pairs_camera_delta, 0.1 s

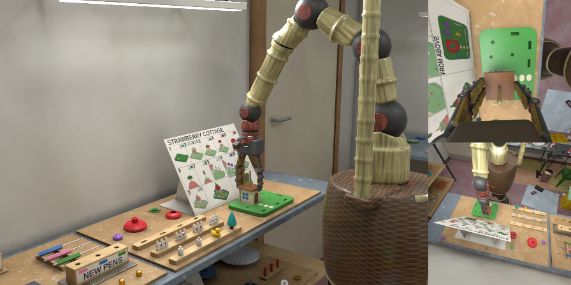R 135 157 1835, 1 98 22, 78 13 -61, 71. Base. Camera 645, -1 -98 -21

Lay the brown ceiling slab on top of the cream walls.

position x=+0 y=+0 z=+0 rotation rx=-0.1 ry=+0.0 rz=-0.2 grip=+11 | base forward=+0 left=+0 turn_left=+0.0
